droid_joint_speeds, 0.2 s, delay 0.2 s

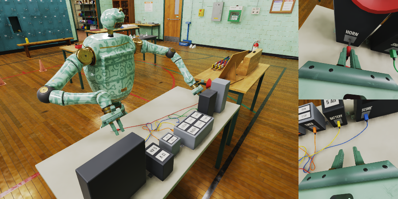R joints 29 66 -46 124 53 -77 78, 456 -317 141, 56 0 -83, 0 -100 0, 30. L joints 76 58 -118 65 134 7 -32, 593 495 55, 75 -2 -66, -1 -100 2, 13. Torso joints 354. Base. Camera 1088 -791 754, -58 67 -47, 76 65 -1

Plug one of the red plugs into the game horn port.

[0.00, -0.01, 0.00, 0.00, 0.00, -0.01, 0.00, 0.73, -0.05, -0.03, 0.08, -0.07, -0.03, -0.05, 0.03, 1.00, 0.000, 0.000, 0.000, 0.00]
